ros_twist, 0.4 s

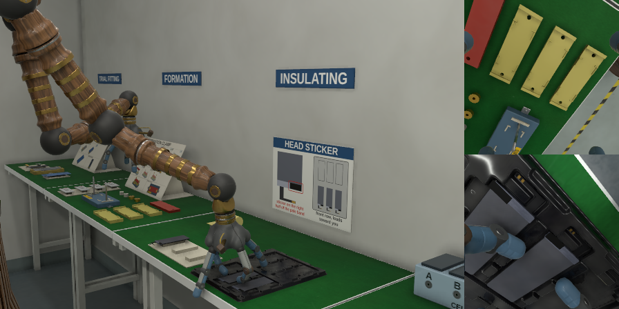R 646 -377 9, 13 4 -99, -29 96 0, 54, tips 0 -37 164, 126 0 173, 0 37 164, -122 0 174. L 478 470 222, 0 0 -100, 0 -100 0, 195, tips 0 110 179, 110 0 179, 0 -110 179, -110 0 179. Camera 168 -1693 591, 34 93 -15, 94 -34 0

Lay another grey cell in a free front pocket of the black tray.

right_twist: {linear: {x: -0.059, y: 0.014, z: 0.026}, angular: {x: 0.12, y: 0.07, z: -0.02}}
right_gripper: {position: 0.051}
right_thumb: {thumb_x: 0.000, thumb_y: 0.007, thumb_z: -0.002}
right_index: {index_x: 0.023, index_y: 0.000, index_z: -0.018}
right_middle: {middle_x: 0.000, middle_y: -0.010, middle_z: -0.006}
right_ring: {ring_x: -0.039, ring_y: 0.000, ring_z: -0.023}
left_twist: {linear: {x: 0.001, y: 0.000, z: 0.000}, angular: {x: 0.00, y: 0.00, z: 0.00}}
left_gripper: {position: 0.195}
left_thumb: {thumb_x: 0.000, thumb_y: 0.000, thumb_z: 0.000}
left_index: {index_x: 0.000, index_y: 0.000, index_z: 0.000}
left_middle: {middle_x: 0.000, middle_y: 0.000, middle_z: 0.000}
left_ring: {ring_x: 0.000, ring_y: 0.000, ring_z: 0.000}
